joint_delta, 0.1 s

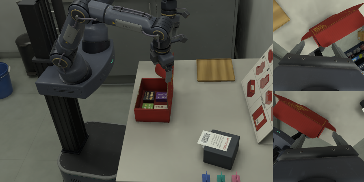R joints -2 35 -13 63 -1 88 -47, 538 -279 1099, -10 22 -97, 61 -75 -24, 98. L joints -25 47 11 64 -12 76 10, 516 -64 1099, -6 -24 -97, -43 -87 24, 97. Torso joints 555. Base. Camera 817 -1382 1885, -27 74 -61, 96 26 -10

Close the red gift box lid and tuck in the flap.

R502519502463503518502500 L502515499465499520491500 B500500500
